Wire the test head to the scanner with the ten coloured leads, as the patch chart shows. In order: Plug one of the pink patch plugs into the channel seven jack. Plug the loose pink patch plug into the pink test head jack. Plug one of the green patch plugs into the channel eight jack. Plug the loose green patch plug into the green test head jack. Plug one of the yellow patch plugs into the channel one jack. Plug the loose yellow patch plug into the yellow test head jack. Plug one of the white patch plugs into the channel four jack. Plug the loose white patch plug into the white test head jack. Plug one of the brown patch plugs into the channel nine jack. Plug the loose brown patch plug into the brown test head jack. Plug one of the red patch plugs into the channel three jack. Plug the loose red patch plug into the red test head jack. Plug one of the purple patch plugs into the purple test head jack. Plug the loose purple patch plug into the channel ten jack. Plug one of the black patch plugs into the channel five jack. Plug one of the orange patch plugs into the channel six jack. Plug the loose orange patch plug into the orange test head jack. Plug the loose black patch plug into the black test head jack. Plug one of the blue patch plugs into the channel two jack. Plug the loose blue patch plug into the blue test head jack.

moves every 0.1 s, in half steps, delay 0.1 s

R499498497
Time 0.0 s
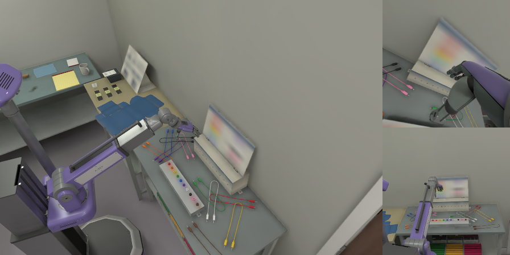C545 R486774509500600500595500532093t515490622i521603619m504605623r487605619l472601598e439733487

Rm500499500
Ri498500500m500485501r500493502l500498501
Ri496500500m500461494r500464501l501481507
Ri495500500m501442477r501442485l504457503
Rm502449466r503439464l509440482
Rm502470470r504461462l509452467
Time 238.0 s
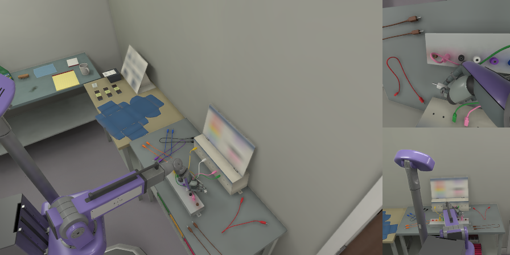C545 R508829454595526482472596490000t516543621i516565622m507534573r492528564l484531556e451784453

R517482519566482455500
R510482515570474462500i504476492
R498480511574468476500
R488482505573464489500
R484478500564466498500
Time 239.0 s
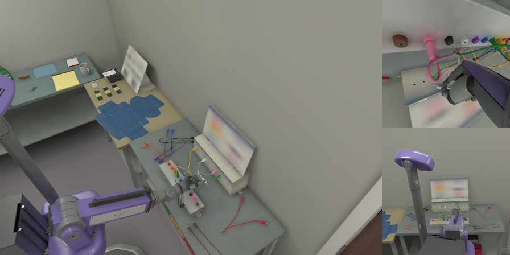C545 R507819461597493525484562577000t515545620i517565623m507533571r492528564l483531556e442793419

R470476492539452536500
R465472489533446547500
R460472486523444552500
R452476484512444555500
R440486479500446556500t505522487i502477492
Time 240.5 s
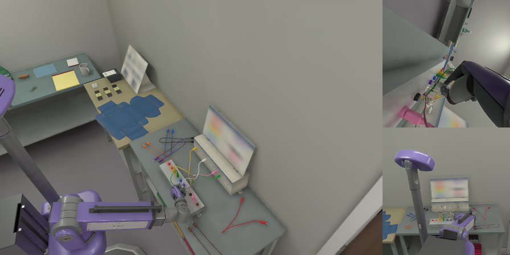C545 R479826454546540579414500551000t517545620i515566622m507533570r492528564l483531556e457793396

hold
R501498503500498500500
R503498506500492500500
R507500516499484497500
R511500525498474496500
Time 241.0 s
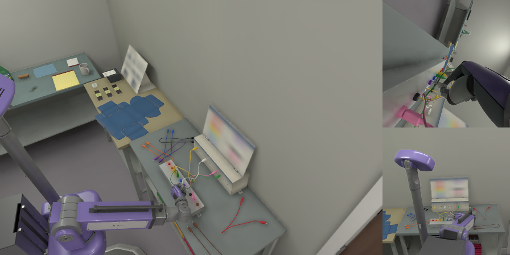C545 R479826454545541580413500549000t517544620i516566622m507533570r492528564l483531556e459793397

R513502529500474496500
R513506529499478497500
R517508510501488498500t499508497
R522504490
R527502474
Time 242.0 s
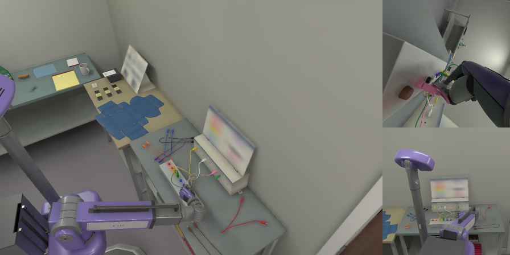C545 R489828454530540586405503532000t516544620i516566622m507533570r492528564l483531556e477796399

R504498493500502500500
R495496501500506500500
R480492507500512500500
R466490510500516500500t501509496
R457492510500520500500t501510496i501489498
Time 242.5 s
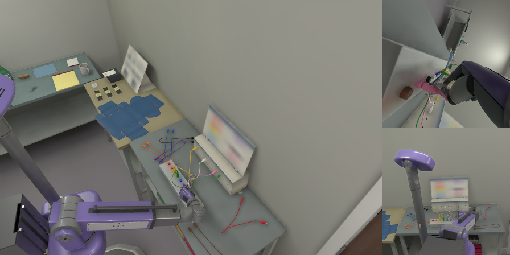C545 R489827453535540584407503537000t515544620i516566622m507533570r492528564l483531556e475795397

R453492505500522500500t501508497i501491499
R460494502500518500500
R470496499500512500500
R487496499t501510496i501490498
R496496500501502498500
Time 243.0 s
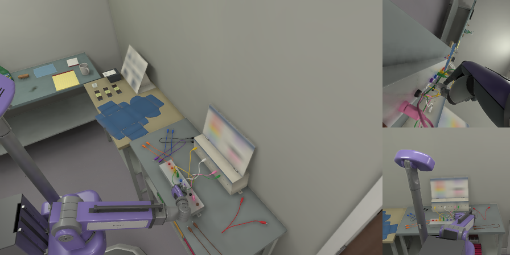C545 R480826454547540578414503550000t516544621i516566623m507533570r492528564l483531556e459793397

hold
R499500497
hold
R499498497502502501500
R499492497502504504500
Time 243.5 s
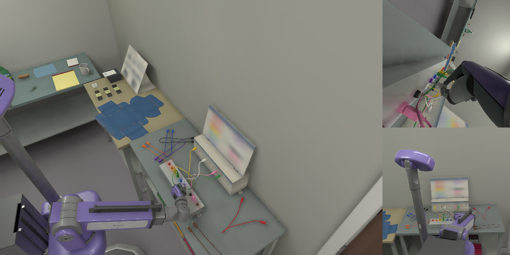C545 R480826454548540578414504551000t516544621i516566623m507533570r492528564l483531556e458793397

R499488497504508505500
R499482506508516507500
R495482516509522508500
R494490527511524509500t501511496i501489498
R492502530512522507500t501514494i501486497
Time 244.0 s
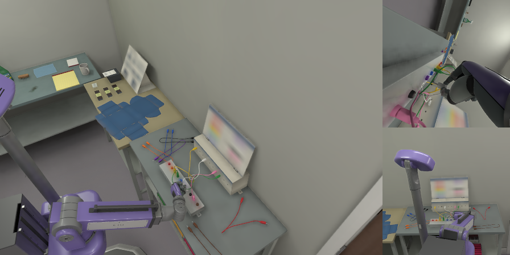C545 R480823456555539574421496561000t516544621i516566623m507533570r492528564l483531556e453792397

R492518521509514505500t502516493i502483496
R495528509t502519490i503480494
R497534494t502515493i503485496
R500528484t501510496i501491498
R501516470i501490498
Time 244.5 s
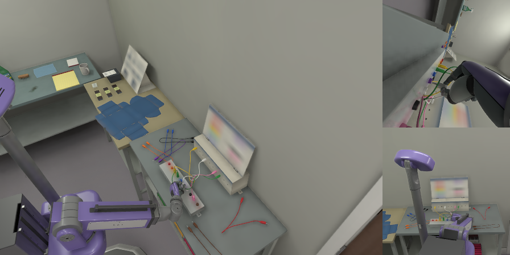C545 R479828460560537571426491567000t516544621i516566623m507533570r492528564l483531556e449798400

R507504465
R514498464
R524498467
R528500472500502500500
R526498476
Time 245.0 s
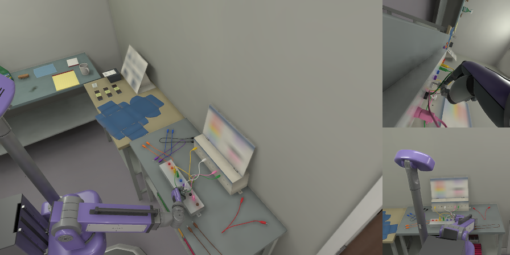C545 R481830452560537571426491567000t516544621i516567623m507533570r492528564l483531556e451800394

R519498483
R513498489500498500500
R504496500500496500500
R499492509500492500500
R494488518500486500500
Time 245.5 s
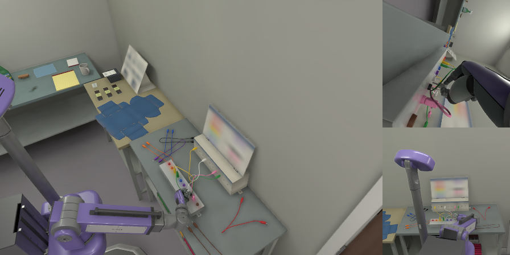C545 R486829449559537572426490566000t516544621i516567623m507533570r492528564l483531556e456800392

R488484521500480500500
R478486517500478500500
R473490510500480500500
R476494505500484500500
R485496503500490500500
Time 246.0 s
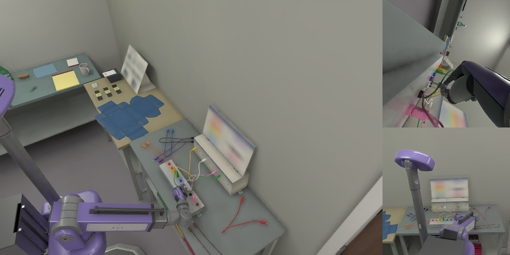C545 R481827453547537580416491553000t516544621i516567623m507533570r492528564l483531556e459798395

hold
hold
hold
R503498502501500498500
R509500505499500497500
R517500510499500495500
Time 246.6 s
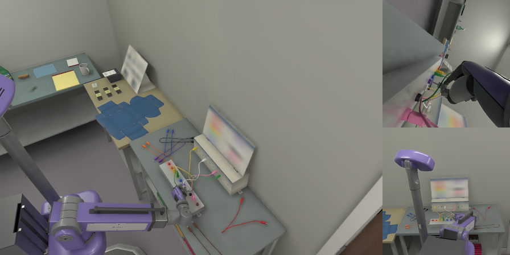C545 R480827454545537582414491551000t516544621i516567623m507533570r492528564l483531556e460797396

R520502514497500494500
R518502513497500494500
R514500508497500494500
hold
hold
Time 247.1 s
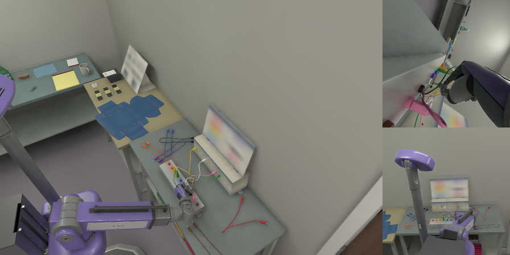C545 R485827457546536581414497551000t516544621i516567623m507533570r492528564l483531556e463797398

hold
hold
hold
R498502499
hold
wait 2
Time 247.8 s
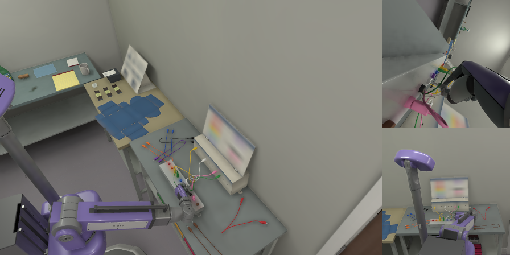C545 R484827457546536581414497551000t516544621i516567623m507533570r492528564l483531556e463797399

R501500498
R501504498
R501508498
R499510497
R499510497
R498508499
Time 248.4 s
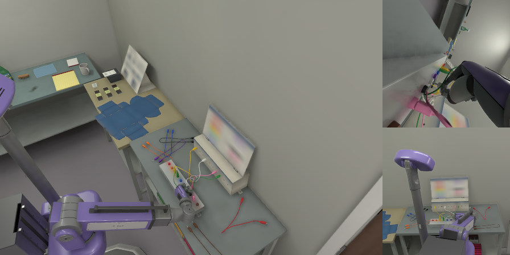C545 R485829457546536581414497551000t516544621i516567623m507533570r492528564l483531556e463799399

R500508500
R500508500t502511495i502488497
R500498500t502514494i502485497
Rt503515493i502483496
hold
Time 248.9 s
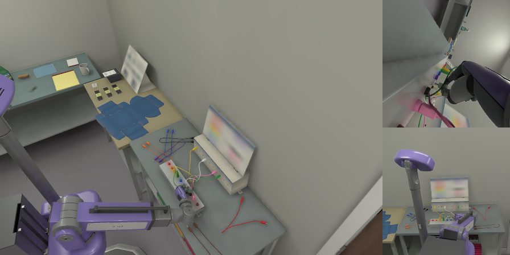C545 R484830457546536581414497551000t514545621i515567623m507533571r492528564l483531556e463800399

Ri503483496
hold
hold
R501502498499500502500t503519490i503479494
R503506499501500505500t505528483i505468488m500499500
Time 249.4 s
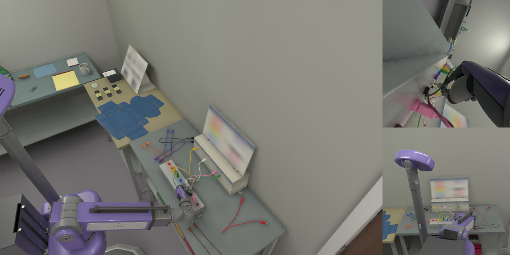C545 R484830457546537581414497551000t515545621i516566623m507533571r492528564l483531556e463799399

R503508499503500506500t507533478i507462484
R503512499505500507500t507534476i507460482
R504514498506500510500i508460482
R505516499506500510500m500500499
R503512499506500510500
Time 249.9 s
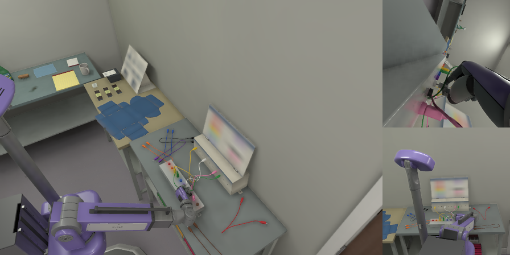C545 R485832457544537582414489550000t513547620i515566623m507533571r492528564l483531556e465803398

R503514499506502510500
R504514500506502510500
R503514502504500509500
R503516502503500506500
R503516502501500505500
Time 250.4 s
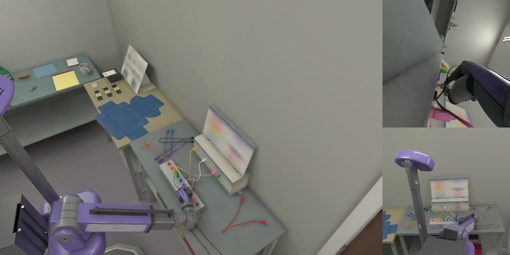C545 R485834457541536584416480550000t509548619i515567623m506533571r492528564l483531556e467807397

R505516503
hold
R505514503
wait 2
R507514504499500502500
R507516504501500505500
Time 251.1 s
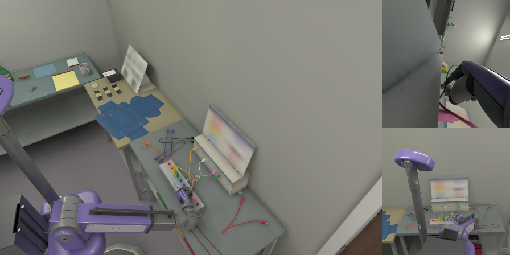C545 R485835457540535585416477549000t507549618i515567623m506533571r492528564l483531556e468809397

R508516502
R507514504501502503500
R505510503501502503500
R505512503
hold
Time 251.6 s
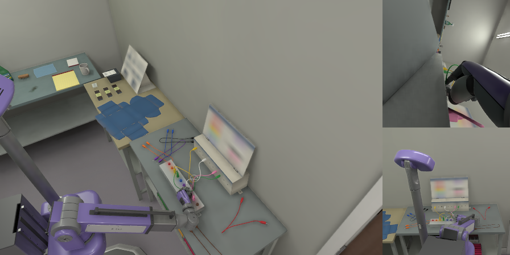C545 R485835457539535585417472549000t508549618i515567623m506533571r492528564l483531556e469811397

hold
R505506503493500492500t513530480i508459482
R504500505490500485500t511520488i506467488m501500502r499501502l501500503
R502498504486502480500t508498499i502485497m501500508r499502506l500500505
R502496504486502480500t505483503i500498500m500502513r499501507l499501512
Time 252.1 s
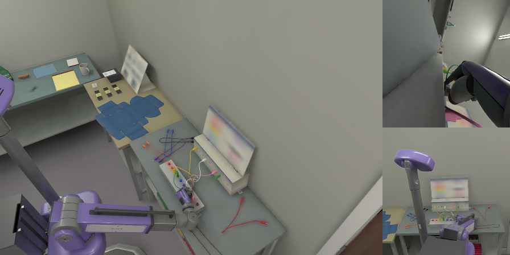C545 R485835457539535585416475549000t508548618i515567623m506533571r492528564l483531556e468809397

Rt506481503i500499500m500501510r500500508l500501508
R506500501497500494500t503482503i500499500m500501505r500500506l500501504
Rt501492502i500499500m500501503r500501503l500501502
Rt500498501i500498500m500501503r500501502l500501502
Rt500501500r500501502l500501505
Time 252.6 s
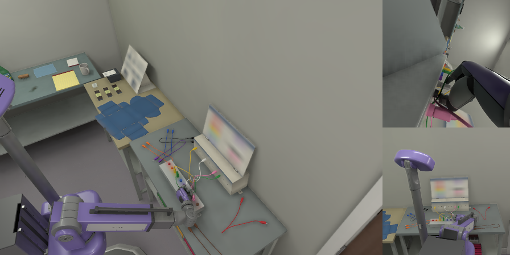C545 R485835458543537582414488550008t515528622i515568623m506534581r492530575l482532566e466805398

Ri501496500m500501503
R499498495m500501503l500500502
R493494484l500500501
R487488467498504503500i500495499
R478480446495508509500
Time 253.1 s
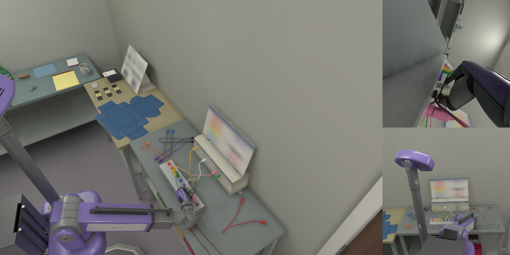C545 R485834456543537582415488551009t515528622i515569623m506536586r492531578l482532570e466805398

R482470432490514522500
R493460424481522537500t500504499i500498500
R506458425475530550500t501513496i502490498m500499497r500499497l501499498
R515466430474536557500t499500500i500505501m500500501r499500500l500500501
R521476436475540559500t499498501i499504501m500500501
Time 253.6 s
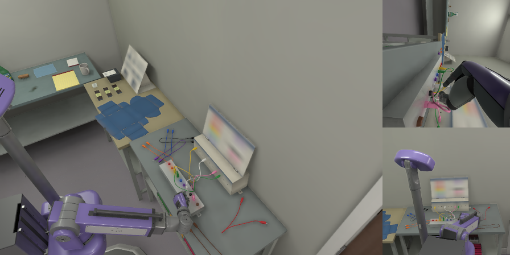C545 R483827438543560567431474567000t516535620i517559621m506536585r492531577l482532569e459794386

R521484440476540558500t499493502i498507501r500501501
R521488443478542559500i499502500
R520492445479546560500i500501500
R520494445482548559500
R521496443483552557500
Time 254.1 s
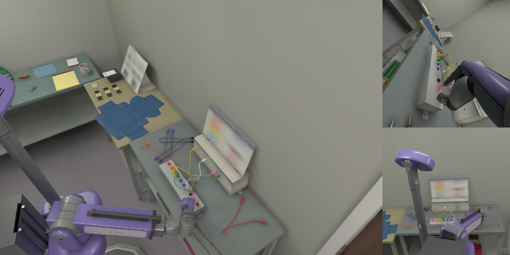C545 R487825422522589539478465591007t515529622i515566623m506536587r491532579l482532571e461783378

R520498445485552554500
R521500443487554555500
R522504441489556554500
R522510439491558551500
R520516438491558548500
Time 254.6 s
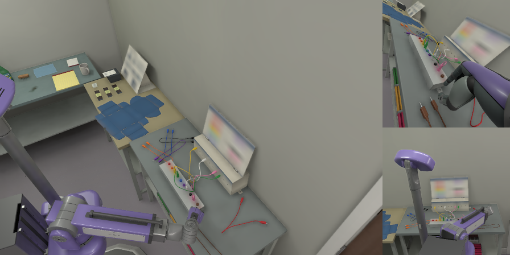C545 R492825409495596526530477592007t515529622i515566623m506536587r491532579l482532571e465778371

R521526436491556548500
R515538446494550543500
R507550465496536535500
R497552485499522522500
R494542499498510511500
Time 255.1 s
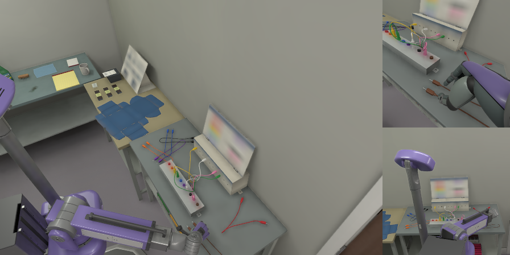C545 R495834395468590529573503569007t515529622i515566623m506536587r491532579l482532571e468783362

R493524505
hold
hold
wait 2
R499500502
hold
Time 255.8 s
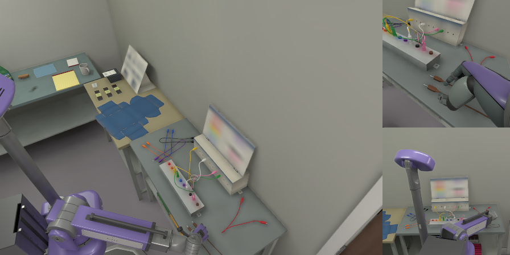C545 R494839396467589530574506567007t515529622i515566623m506536587r491532579l482532571e468787363

hold
R500498500
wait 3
R496502502502502501500
R492506507503502502500
R486512513505504503500
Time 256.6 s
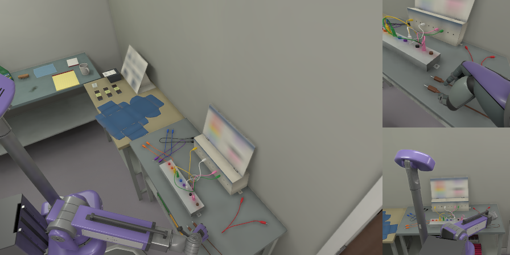C545 R493839396466589531575505566007t515529622i515566623m506536587r491532579l482532571e468787363

R483516518507506504500
R482522519506508506500
R484526519
R491522511502502501500
R495516504
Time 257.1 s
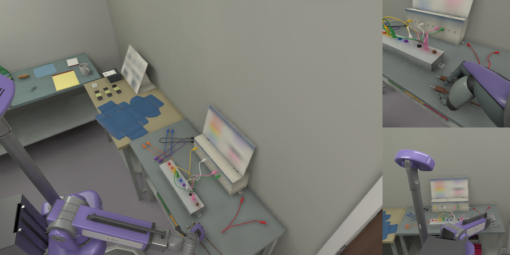C545 R490844400465587535577506563007t515529622i515566623m506536587r491532579l482532571e465792365

hold
hold
hold
R500502500t500503500i500499500
R498504499t500505500i500498500
R498504499i500497500
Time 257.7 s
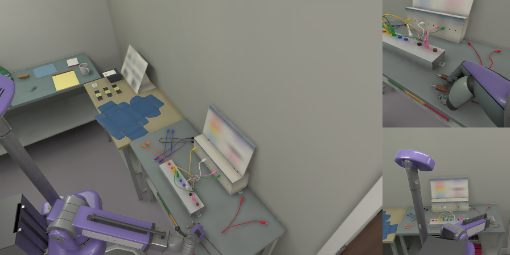C545 R489847401465587536578505563006t515530622i515566623m506536587r491532579l482532571e464794366

R498504499t500504500i500496499
Rt500504500i501495499
Ri500498500
Rt499504500i500502500
Rt499504500
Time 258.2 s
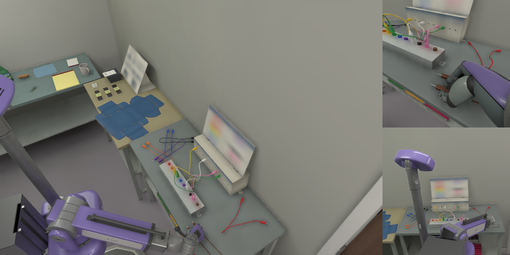C545 R489847401465587536578505563000t516535622i516561622m506536587r491532579l482532571e464795365

Rt499504500i500499500
Rt499505500i501496499
Rt498505500
Rt499505498i501496499
Rt500515493i502486496m500499497r500499496l501500497
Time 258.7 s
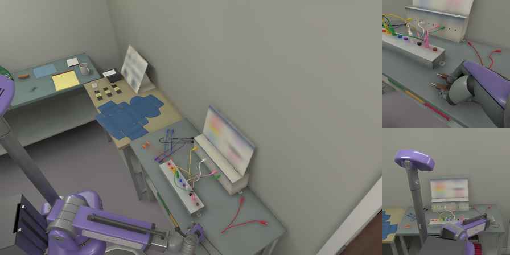C545 R489847401465586536577505563000t517538623i516562622m506536587r491532579l482532571e464795365

Rt502524487i504476492m500498496l502499496
Rt502526486i505473490m500498496r500499496
Ri505474490m500498496r500499496l502499496
Rm500498496r500499496l501499496
R500496500m500498496r500499496l501499496
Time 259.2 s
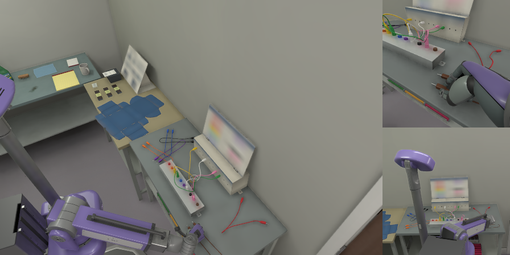C545 R489847401465587536578505563000t517539621i516560622m506534583r492530574l483531565e464795366

R500484500m500499496r500499496l501499496
R504468505500504496500t501521489i504477492m500499496r500499496l501500496
R515450511504508489500t499514494i502486496m501499496r500499496
R534440522508514479500t499510496i502489497m501499496r500499496l500500498
R559436534512522472500m500499496r500499496l500501498
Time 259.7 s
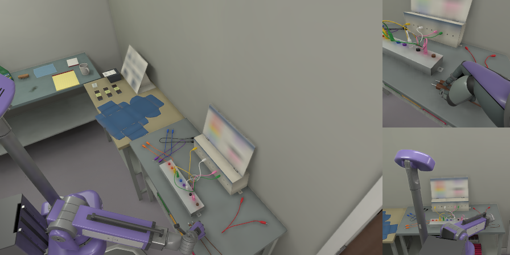C545 R492840403471588538580500560000t516539621i516561622m507533578r492529568l484530559e463791366

R573438545516530468500t500513495i502485496m500499496r500500496
R577438551520536465500t501516493i503482495m500499496
R567442555524542467500t502519491i503480493r500500497
R556448563526548471500t503522489i504479492m500500497r500501497
R548458569527554477500t503525487i504476491
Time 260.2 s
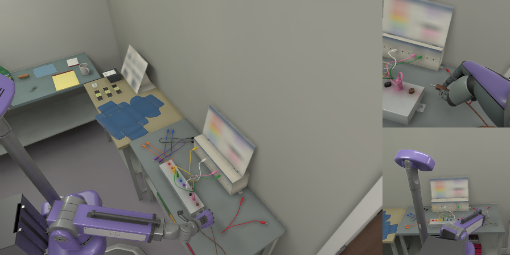C545 R509826414503585553589473537000t516538622i516560622m507531573r492528565l483531557e460785375

R540468574528560484500t503525487i503474490m500501498
R533480575527560493500t505524487i499474489
R530486575526560499500t507524488
R523492571524558507500
R514498571520558517500
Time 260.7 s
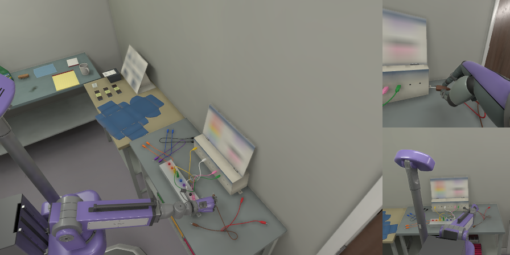C545 R521818434543569558590461480000t514539621i517560622m507532570r492529564l483531557e453788398

R501498566520560525500t507525487i504475490
R484500560518558533500
R477504556516556540500
R481510556515552546500
R501518558512544546500
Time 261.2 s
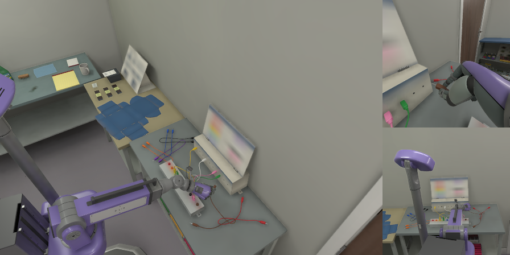C545 R520818449550573545574490433000t518539622i516560622m507532570r492529564l483531557e451782427

R526526563508538546500
R542536564506530541500
R544542551503520532500
R535540532501510519500
R523532516
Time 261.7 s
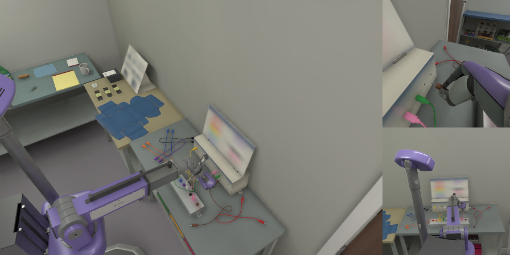C545 R526828463535586538552516416000t518539622i516560622m507532570r492529564l483531557e469777451

R511520504t501518492i503483495m500500499
Rt500511496i501490498l501500500
hold
hold
Rl500500501
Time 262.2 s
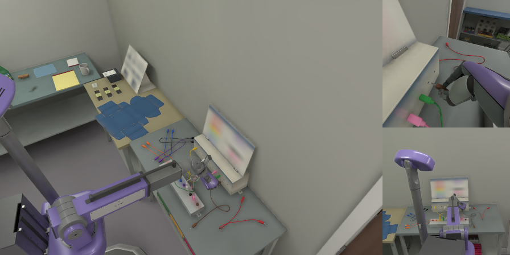C545 R529831465534586538551517416000t518538622i516560622m507532569r492529564l483531556e474781454

hold
R500496496
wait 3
R499498497500498500500
R501496498500494500500
R503496499501490498500
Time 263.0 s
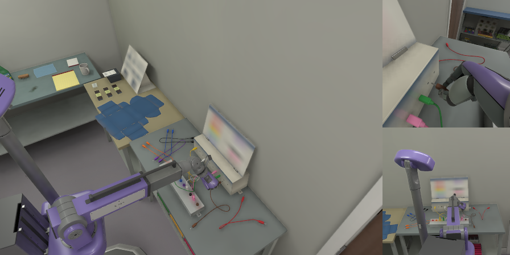C545 R529831465534586538552517416000t518538622i516560622m507532569r492529564l483531556e474780453

R503496499503488499500
R504498500503490499500
R506496501
R508498502
R508498502500500500500
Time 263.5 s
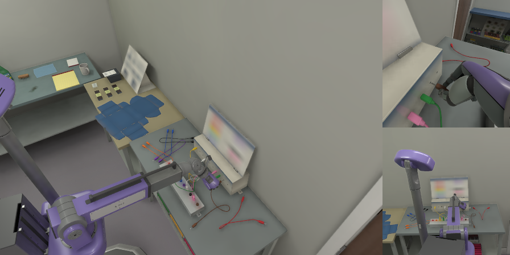C545 R530831465531586541558517420000t518538622i516560622m507532569r492529564l483531556e475780451

R508498502
R508498502
R508498502
R509498505t501515494i502487497
R497498498t502519491i503483494
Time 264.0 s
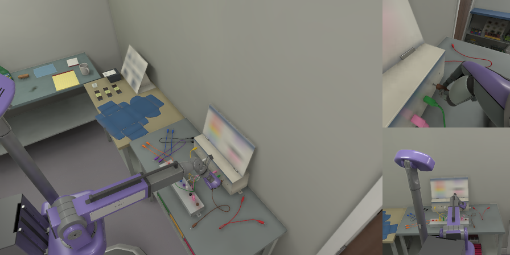C545 R532831466531586541558517420000t516538622i516560622m507532569r492529564l483531556e477780452

hold
Rt502518492
Ri503482494
hold
hold
R502498501500502500500t501514495i502485496
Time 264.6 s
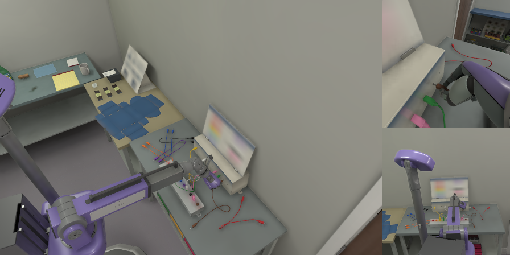C545 R531831466531586541558517420000t517539621i516561622m507532569r492529564l483531556e476780452

R503498502500506500500t501516493i503482495
R506498506499510502500t502519491i503479493
R507500508499512502500t503524488i504476491
R510500510499514502500t505528485i505472489
R509500512499514502500t506531482i506468485
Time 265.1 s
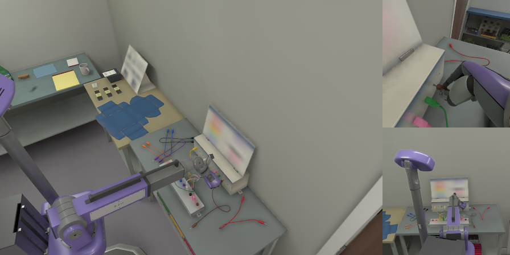C545 R532831467533586539553517417000t515539622i516560622m507532569r492529564l483531556e478780455

R509500512499516502500t506534479i506464482
R509502512499516502500t508536476i508461479
R512502511499514502500t508536477
R514502512499510502500t509535477
R515502513500508500500
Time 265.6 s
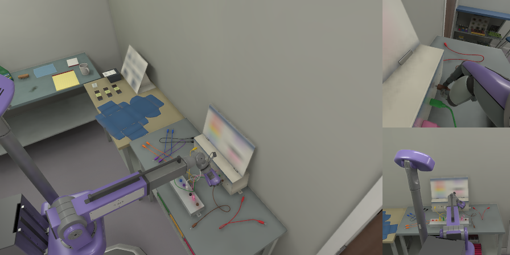C545 R533831468536587533541517410000t513541621i516561622m507532569r492529564l483531556e481780461

R515504513500506500500t508535477
R512506511
R510504510
R510506510502500501500
hold
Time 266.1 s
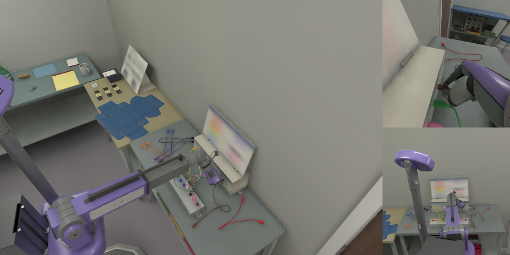C545 R535831469537588530536516408000t511543620i516562622m507532569r492529564l483531556e483780464

hold
hold
R506506506501490498500t505518491i504477492
R502506501502482497500t501500500i500499500r500500501
R500506500503476495500t500499500i500501500r500501500
